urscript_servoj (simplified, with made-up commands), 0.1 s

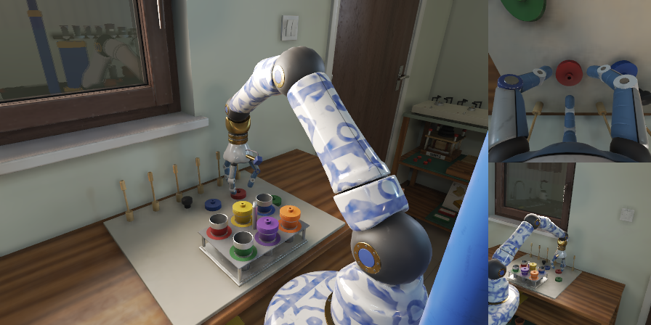R joints 10 41 -6 80 5 59 -78, 588 -124 52, 0 1 -100, 48 88 1, 62, tips 0 -39 146, 34 20 147, -34 20 147. Torso joints 430. Base. Camera -76 410 522, 69 -59 -42, -65 -76 0
servoj([0.1717, 0.7161, -0.1006, 1.4042, 0.0904, 1.0285, -1.3634])
rq_move(144)
set_thumb([0.000, -0.039, 0.146])
set_index([0.034, 0.020, 0.147])
set_middle([-0.034, 0.020, 0.147])
set_torso([0.430])
set_base([0.000, 0.000, 0.0000])

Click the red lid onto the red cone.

servoj([0.1723, 0.7237, -0.0995, 1.4081, 0.0908, 1.0169, -1.3636])
rq_move(146)
set_thumb([0.000, -0.037, 0.147])
set_index([0.032, 0.018, 0.147])
set_middle([-0.032, 0.019, 0.147])
